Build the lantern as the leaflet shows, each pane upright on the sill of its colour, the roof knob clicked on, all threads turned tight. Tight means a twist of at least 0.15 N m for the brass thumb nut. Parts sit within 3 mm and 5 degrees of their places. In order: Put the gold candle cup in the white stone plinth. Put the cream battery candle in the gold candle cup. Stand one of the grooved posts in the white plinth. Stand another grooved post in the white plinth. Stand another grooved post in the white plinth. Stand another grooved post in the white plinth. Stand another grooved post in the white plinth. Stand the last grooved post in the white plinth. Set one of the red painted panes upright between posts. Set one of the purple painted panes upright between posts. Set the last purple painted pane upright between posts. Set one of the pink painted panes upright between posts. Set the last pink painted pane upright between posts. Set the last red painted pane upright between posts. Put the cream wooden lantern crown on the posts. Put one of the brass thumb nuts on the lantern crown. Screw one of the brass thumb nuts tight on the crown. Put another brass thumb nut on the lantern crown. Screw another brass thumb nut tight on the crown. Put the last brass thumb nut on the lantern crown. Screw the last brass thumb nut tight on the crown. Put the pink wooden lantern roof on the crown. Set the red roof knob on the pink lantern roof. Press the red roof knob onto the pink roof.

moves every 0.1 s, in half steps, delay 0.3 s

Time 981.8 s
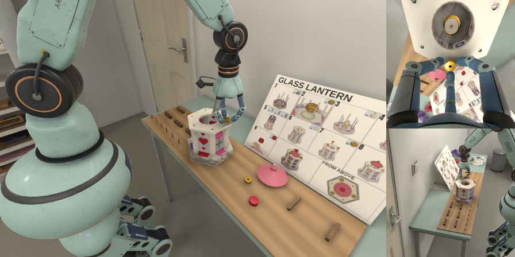C536 R523587383500600500559500581030t500477646i520512646m480511646e465461369

R500500500499382498500
R500500500499382498500
R500500500500382500500
R500500500500384500500t500504500i497498500m504498500
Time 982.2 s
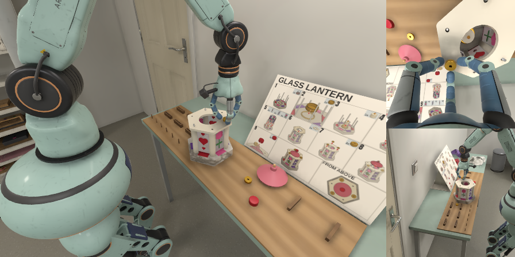C536 R523587383499600500484500599030t500477646i520512646m480511646e465461369

R500500500500382500500
R500500500500390500500t500504500m504498500
R500500500500430500500t500504500i497498500m504498500
Rt500499500i497498500m504498500
